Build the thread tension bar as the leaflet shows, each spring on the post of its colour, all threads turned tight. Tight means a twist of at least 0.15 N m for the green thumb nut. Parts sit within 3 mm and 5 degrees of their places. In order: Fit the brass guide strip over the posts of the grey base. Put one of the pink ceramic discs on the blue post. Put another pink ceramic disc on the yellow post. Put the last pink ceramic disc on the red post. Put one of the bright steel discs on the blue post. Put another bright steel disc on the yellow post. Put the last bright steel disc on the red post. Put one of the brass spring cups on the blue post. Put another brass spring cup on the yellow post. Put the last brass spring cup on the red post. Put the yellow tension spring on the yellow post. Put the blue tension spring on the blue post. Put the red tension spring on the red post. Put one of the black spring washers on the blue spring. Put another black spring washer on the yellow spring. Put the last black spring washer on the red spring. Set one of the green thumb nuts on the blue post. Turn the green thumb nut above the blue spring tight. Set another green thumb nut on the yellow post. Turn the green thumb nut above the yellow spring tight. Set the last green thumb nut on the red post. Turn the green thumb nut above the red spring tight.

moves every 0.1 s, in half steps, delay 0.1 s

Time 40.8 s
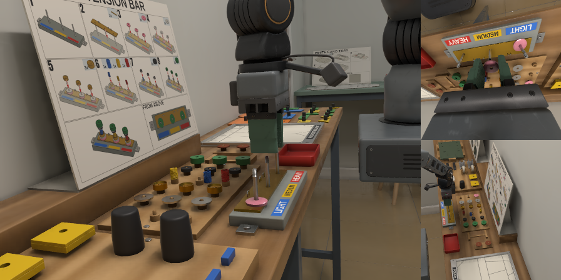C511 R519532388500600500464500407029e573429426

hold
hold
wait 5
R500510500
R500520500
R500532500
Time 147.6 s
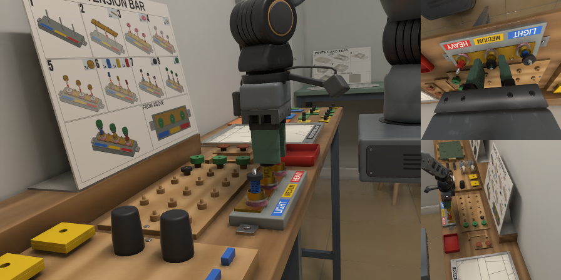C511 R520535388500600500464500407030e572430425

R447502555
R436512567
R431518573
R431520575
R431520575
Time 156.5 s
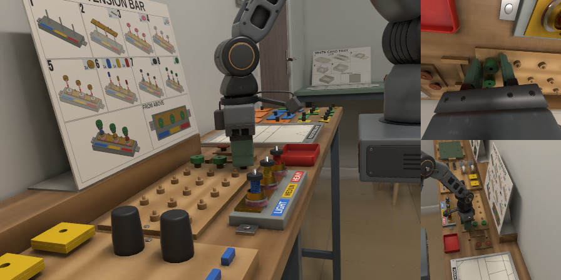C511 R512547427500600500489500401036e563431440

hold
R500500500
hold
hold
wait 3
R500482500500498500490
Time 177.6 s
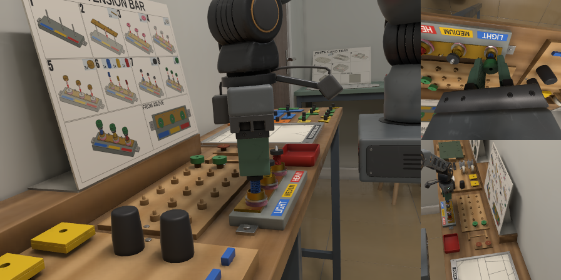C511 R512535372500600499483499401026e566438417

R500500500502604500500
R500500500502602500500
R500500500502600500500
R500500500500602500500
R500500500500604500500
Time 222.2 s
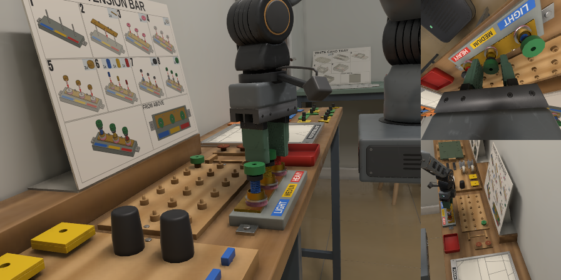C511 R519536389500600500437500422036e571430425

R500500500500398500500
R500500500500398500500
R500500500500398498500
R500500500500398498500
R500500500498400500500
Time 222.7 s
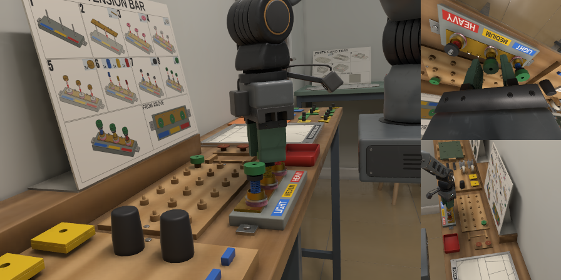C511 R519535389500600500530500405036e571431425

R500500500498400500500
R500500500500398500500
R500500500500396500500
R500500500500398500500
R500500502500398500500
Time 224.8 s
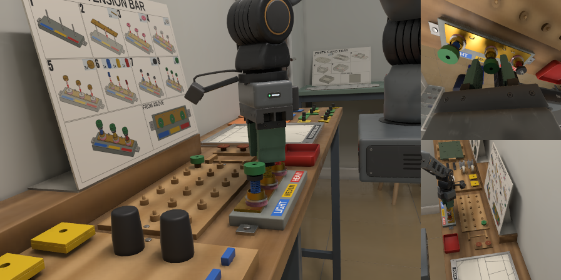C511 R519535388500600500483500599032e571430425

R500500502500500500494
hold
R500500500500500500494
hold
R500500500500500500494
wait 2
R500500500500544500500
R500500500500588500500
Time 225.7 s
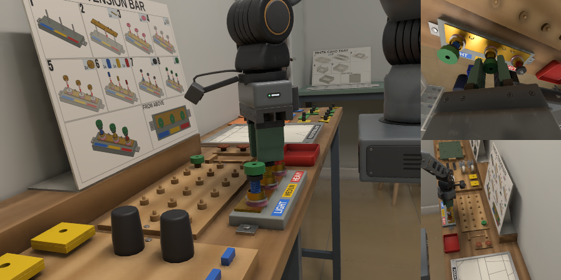C511 R518535389500600500488500599026e571430425

R500500500500600500500
R500500500500600500500
R500500500500602500500
R500500500500604500500
R500500500502602500500
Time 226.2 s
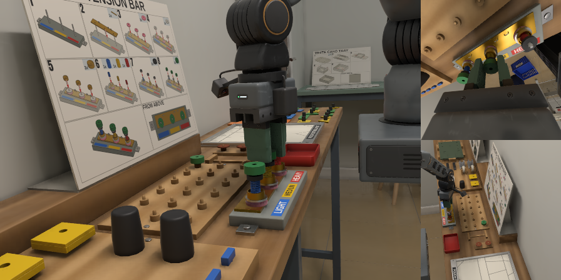C511 R518535389500600500575500566026e571431425

R500500500502602500500
R500500500502602500500
R500500500502602500500
R500500500502604500500
R500500500500602500500
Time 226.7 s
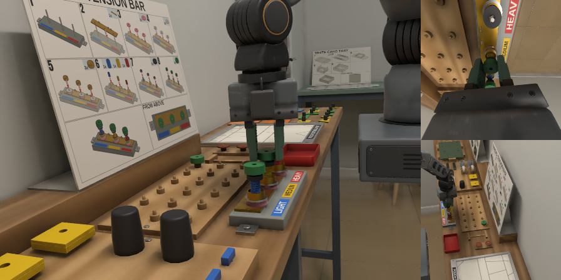C511 R518535389500600500594500465026e571431425

R500500500500604500500
R502500500502604500500
R502500500502604500500
R502500500502600500500
R500500500502600500500
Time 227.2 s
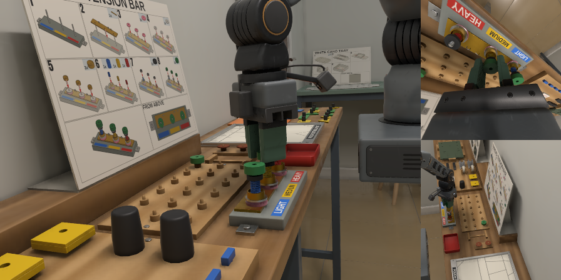C511 R518535389500600499532499405026e571431425

R500500500502602500500
R500500500502602500500
R500500500502604500500
R500500500502602500500
R500500500502600500500
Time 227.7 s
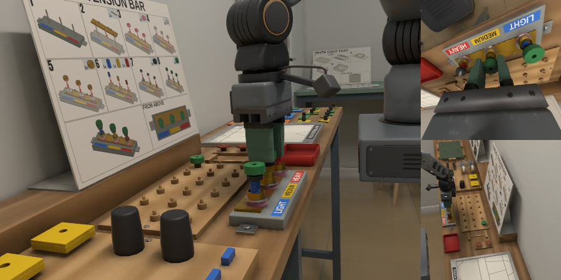C511 R518536389500600499439499421026e571430425

R502500500502600500500
R502500500502602500500
R500500500502602500500
R500500500500602500500
R500500500500604500500
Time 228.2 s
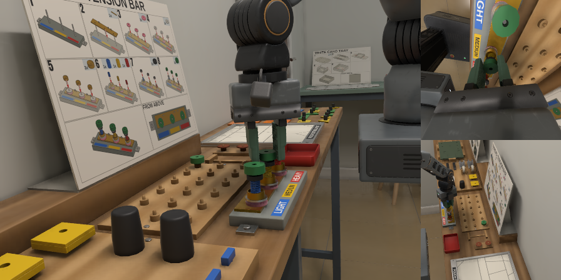C511 R518536389500600500400500506026e571430425

R500500500500596500510
R500500500500558500500
R500500500500520500500
hold
R500500500500492500500
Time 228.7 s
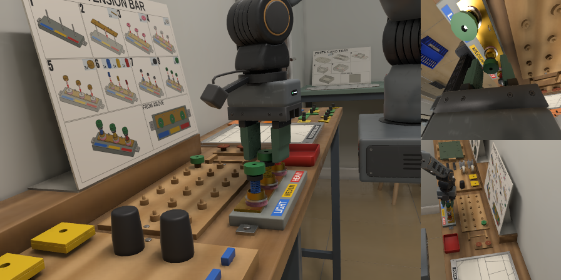C511 R518536389500600500419500558036e571431425

R502500500500456500500
R502500500500418500500
R500500500500400500500
R498500500500398500500
R500500500500398498500
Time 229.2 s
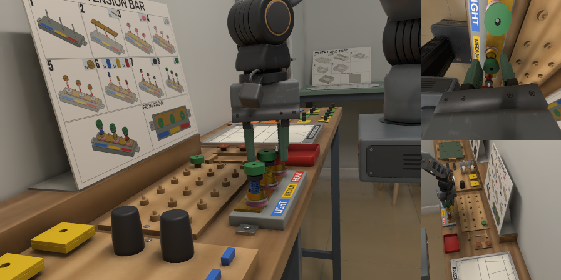C511 R519536389499600500400499500036e571430425

R500500500500398498500
R500500500498400500500
R500500502498400500500
R500500502500398500500
R500500500500398500500
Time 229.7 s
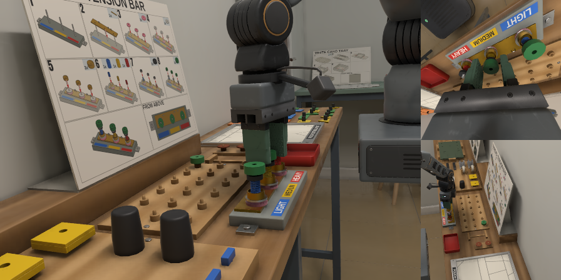C511 R519536389500600500445500417036e571431425

R500500500500398500500
R500498500500398500500
R500500500500398498500
R500500500500398498500
R500500500498398500500
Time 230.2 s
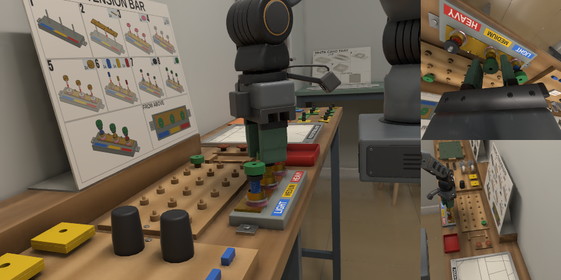C511 R519536389500600500539500408036e571431425

R500500500498400500500
R502500500500398500500
R500500500500398500500
R500500500500396500500
R500500502500400500500
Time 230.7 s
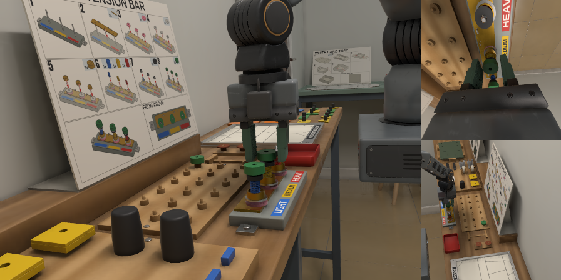C511 R519536388500600500598500481036e571431425

R500500500500398500500
R500498500498398500500
R500500500498396498500
R500500502500396500500
R500500500500398500500
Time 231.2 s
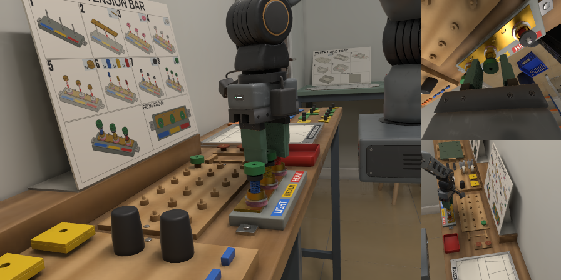C511 R519536389500600500570500571036e571431425

R502500500500398500500
R500500500500398500500
R500500500500406500500
R500500500500440500500
hold
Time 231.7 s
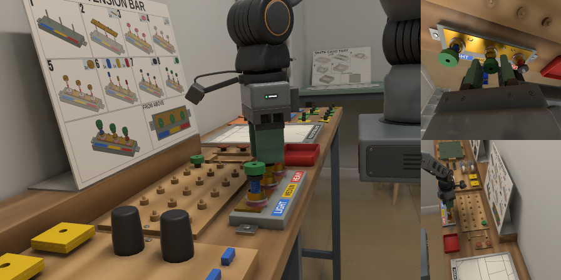C511 R519536389500600500487499599036e571431425

hold
R500500500498500500494
hold
hold
hold
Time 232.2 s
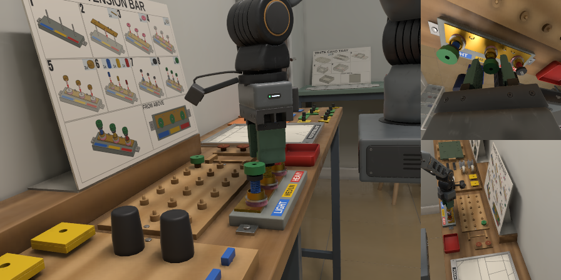C511 R519536389500600500483500599036e571431425

hold
R500498500500500500494
hold
R500498500500500500494
hold
R500498500500500500494
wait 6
R500496500502546500500
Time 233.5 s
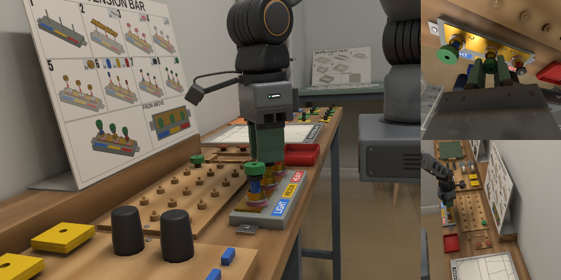C511 R519536389500600500483500599026e571431425

R500498500502592500500
R500498500502606500500
R500496500502606500500
R500498500502606500500
R500498500502606500500
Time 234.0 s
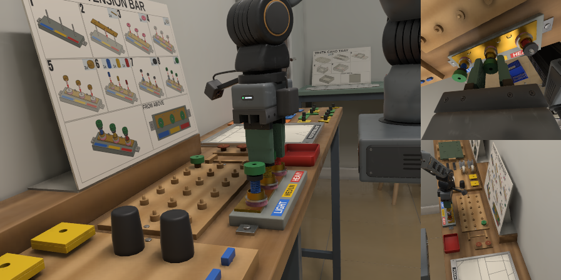C511 R519536389500600500564500577026e571431425

R500498500500608500500
R500498500500606500500
R500498500502606500500
R500498500502608500500
R502498500500608500500
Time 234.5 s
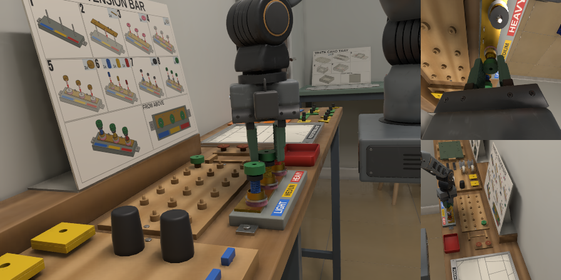C511 R518536388500600500599500485026e571431425

R502498500500606500500
R502498500500608500500
R502498500502606500500
R502498500502606500500
R502498500502608500500
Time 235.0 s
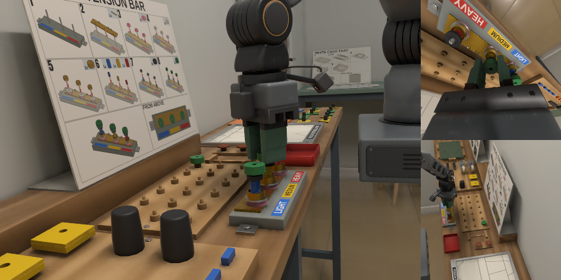C511 R518536389500600500530500404026e571431425

R502498500502608500500
R502498500502606500500
R502498500502606500500
R502498500500606500500
R502498500500608500500
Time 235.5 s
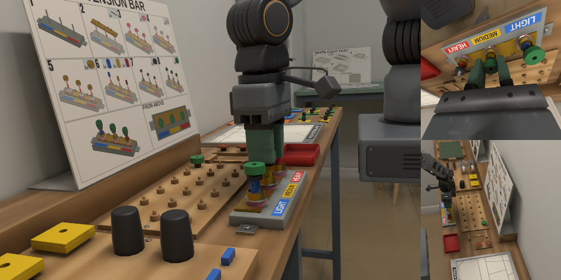C511 R518536389500600500442500419026e571431425

R502498500500608500500
R502498498500606500500
R502498498502608500500
R500498498502610500500
R500498500500604500500
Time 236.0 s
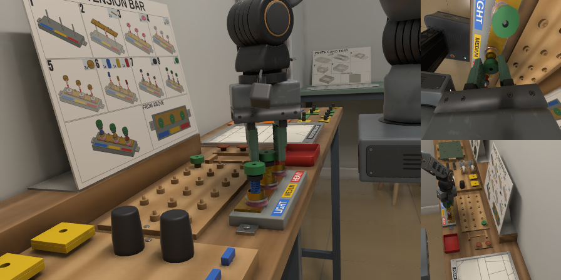C511 R518536388500600500400499507028e571431425

R502498502500564500494
hold
R502498500500504500494
hold
hold
hold
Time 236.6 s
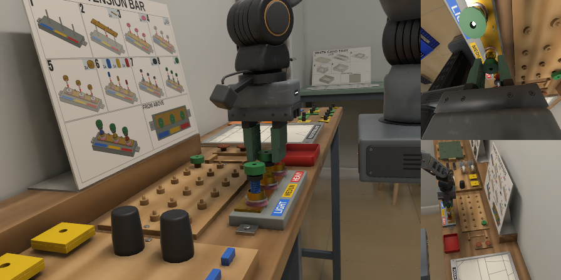C511 R518536389499600500411499545028e571431425

hold
hold
hold
R502498500500500500510
R502498500500500500509
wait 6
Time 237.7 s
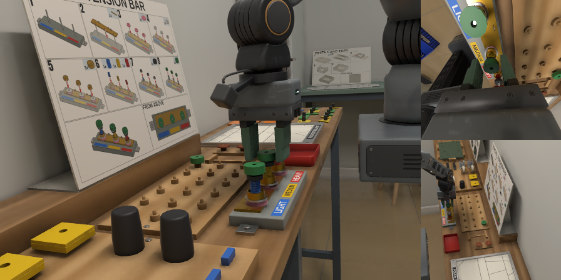C511 R519536389499600500411499545037e571430425

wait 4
R500502502
hold
hold
hold
R500486500
R498474502500498500500
R492476511500486500500
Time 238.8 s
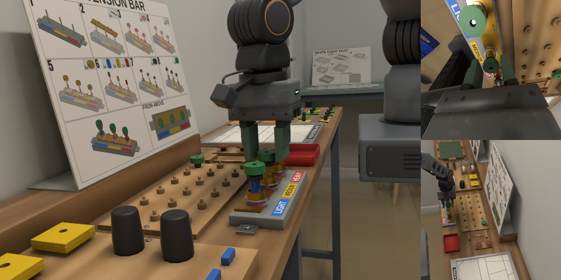C511 R519535389500600500411500545037e571430426

R485486524500472500500
R476496540500454498500
R470504553500440498500
R465510558498432500500
R462512560498430500500
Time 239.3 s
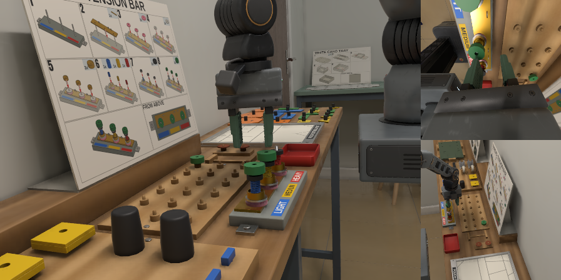C511 R513532397500600500401500512037e571429430

R464514560500428500500
R464516560500428500500
R464514560500428500500
R462514562500428500500
R462514560500428502500
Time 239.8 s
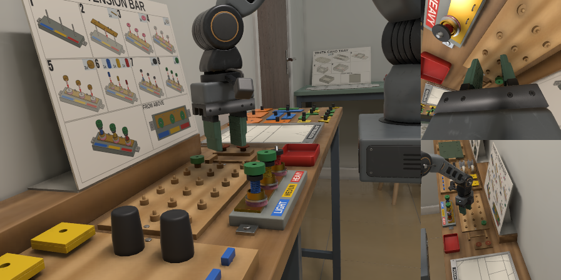C511 R503536414501600500415500447037e564432436

R464516560500428502500
R465514558500430500500
R467514557500434500500
R471512545500444500500
R480508533500458500500
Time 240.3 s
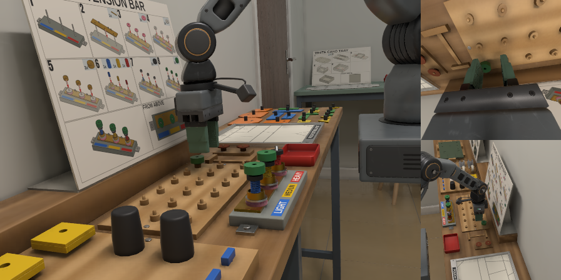C511 R493540431500600500467500406037e557436442

R488504520500474500500
R493502513500488500500
R497500506500494500500
hold
hold
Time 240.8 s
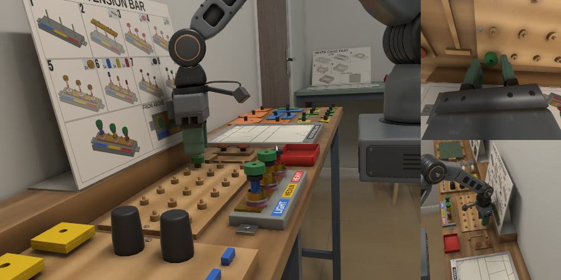C511 R489541436501600499489500401037e554438444

R500516500
R500530500
R500528500
R500518500
R502510500
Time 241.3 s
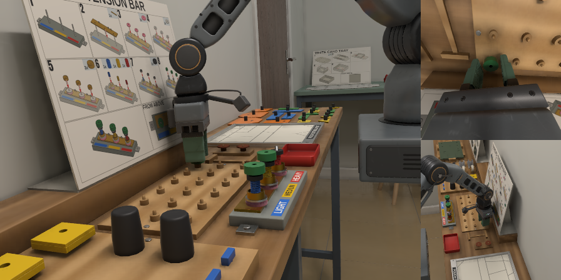C511 R489546436501600500489500401037e552440444

hold
hold
R500498500500500502494
hold
hold
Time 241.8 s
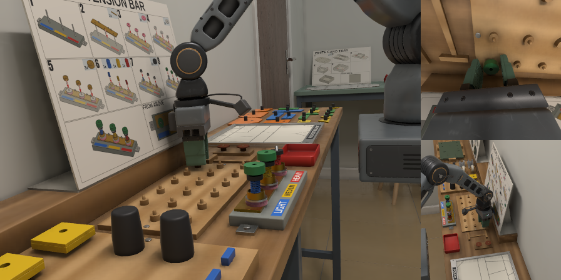C511 R489547436500600499489499401037e552441444

hold
R500500500500500500494
hold
R500500500500500500494
hold
R500500500500500500494
hold
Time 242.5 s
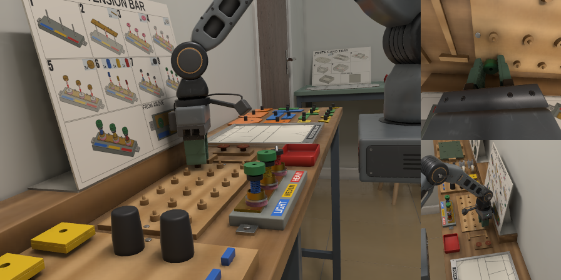C511 R489547436500600499489499401027e552440444

hold
R500484500
R502466498500494500500
R510454490500474500500
R520450481500454498500
R529460475500440500500
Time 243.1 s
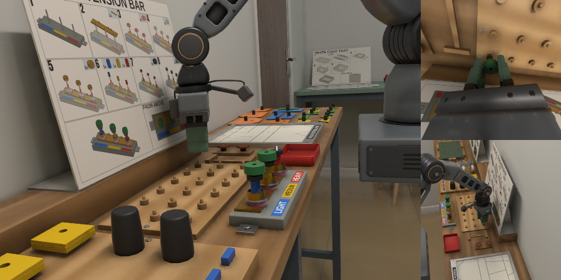C511 R492538434500600500509500400027e557435444

R531474473500432500500
R532482471500430500500
R532486471500430500500
R532490471500430500500
R534494472500430498500
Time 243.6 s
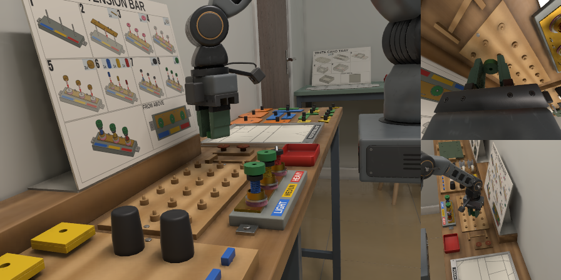C511 R500533427499600500564500423027e564431441

R534496472500430498500
R532496471498428500500
R532498471498428500500
R532500471500430500500
R532498471500430500500
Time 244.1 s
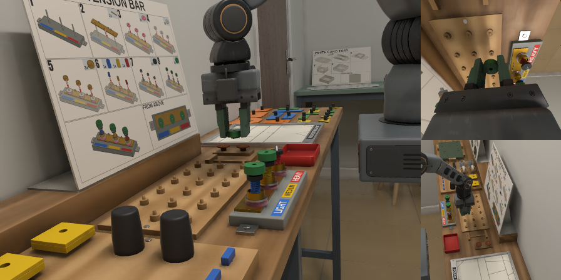C511 R509532419500600500598500481026e570427439

R532498471498430500500
R532500471498430498500
R532500471500430500500
R534500472500430500500
R531500473500432500504
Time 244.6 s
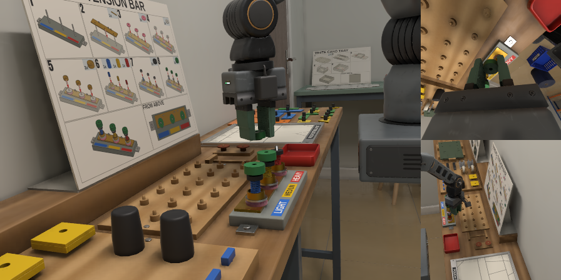C511 R518532411500600500588500548026e575425436

R527500477500440500500
R522500480498452500500
R515500486498468498500
R507498493500484500500
R502500498500494500500
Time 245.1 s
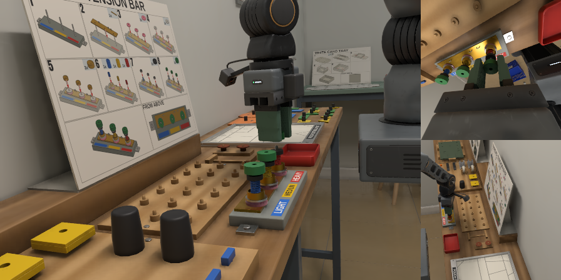C511 R525532405500600500558500581026e578424435

hold
hold
hold
hold
hold
R498506500497500504500
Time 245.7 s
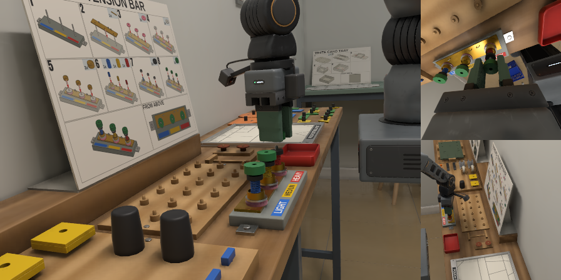C511 R525532405500600500557500582026e579424435

R498514500497500507500
R500516500
R502512500
R500506500
hold
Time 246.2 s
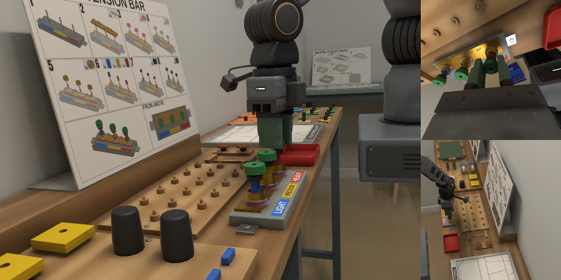C511 R524535405497600498557503582026e578425434

hold
R500502500500544500500
R500502502500590500500
R502502502500604500500
R502502502500606500500
R502502502500606500500
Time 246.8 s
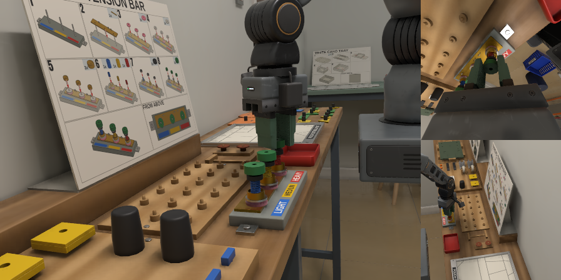C511 R524535405496600500590503542026e578425434

R502502502502604500500
R502502502502608500500
R502502502502608500500
R502502502502606500500
R502502502502604500500
